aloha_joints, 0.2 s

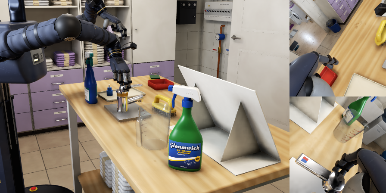R joints 107 15 -111 93 80 -100 135, 553 -98 1024, 0 0 -100, 49 -87 0, 37, tips 15 20 124, 24 73 125, 5 71 125, -10 43 55, -22 42 51. L joints 112 57 -74 123 84 -97 64, 456 206 1212, 0 0 -100, -100 0 0, 96, tips 15 12 123, 24 -105 124, 6 -106 125, -10 -40 66, -22 -39 60. Torso joints 711. Base. Camera 743 -1387 1382, -7 95 -30, 100 8 0
[1.948, 0.991, -1.298, 2.141, 1.473, -1.688, 1.124, 1.00, 0.015, 0.012, 0.123, 0.024, -0.105, 0.124, 0.006, -0.106, 0.125, -0.010, -0.040, 0.066, -0.022, -0.039, 0.060, 1.872, 0.267, -1.931, 1.630, 1.395, -1.746, 2.350, 0.38, 0.015, 0.020, 0.124, 0.024, 0.073, 0.125, 0.005, 0.071, 0.125, -0.010, 0.043, 0.055, -0.022, 0.042, 0.051, 0.711, 0.000, 0.000, 0.000]

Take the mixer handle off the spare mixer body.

[1.948, 0.992, -1.298, 2.142, 1.473, -1.688, 1.124, 1.00, 0.015, 0.012, 0.123, 0.023, -0.106, 0.124, 0.005, -0.106, 0.125, -0.010, -0.040, 0.066, -0.021, -0.039, 0.060, 1.838, 0.341, -1.989, 1.651, 1.327, -1.676, 2.330, 0.23, 0.016, 0.044, 0.118, 0.022, 0.060, 0.122, 0.005, 0.059, 0.121, -0.010, 0.044, 0.055, -0.021, 0.042, 0.051, 0.711, 0.000, 0.000, 0.000]
